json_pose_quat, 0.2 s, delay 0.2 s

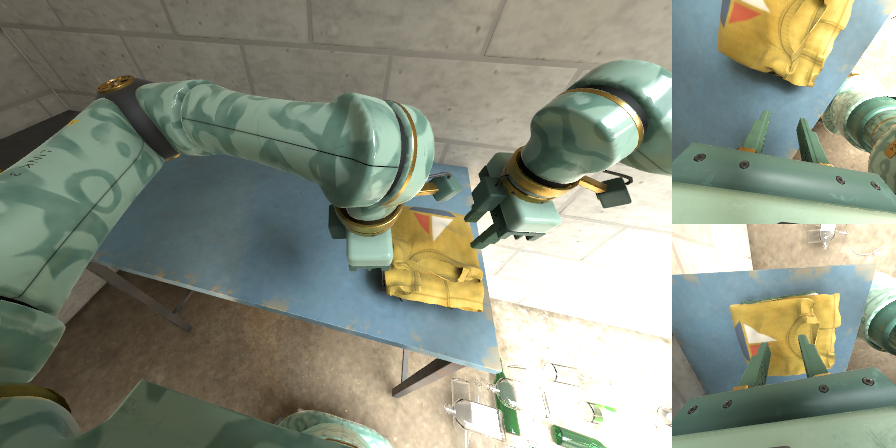R 473 -150 995, 19 5 -98, -96 -18 -19, 40. L 388 23 999, 28 -4 -96, -94 -22 -26, 38. Base. Camera 171 19 1300, 64 16 -76, 24 -97 0
{"right": {"position": [0.473, -0.150, 0.995], "rotation": [0.079, -0.765, 0.636, -0.057], "gripper": 0.040}, "left": {"position": [0.388, 0.023, 0.999], "rotation": [0.071, -0.771, 0.621, -0.124], "gripper": 0.038}, "base": [0.000, 0.000, 0.000]}

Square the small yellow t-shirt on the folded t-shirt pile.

{"right": {"position": [0.521, -0.132, 0.991], "rotation": [0.051, -0.752, 0.656, -0.039], "gripper": 0.036}, "base": [0.000, 0.000, 0.001]}
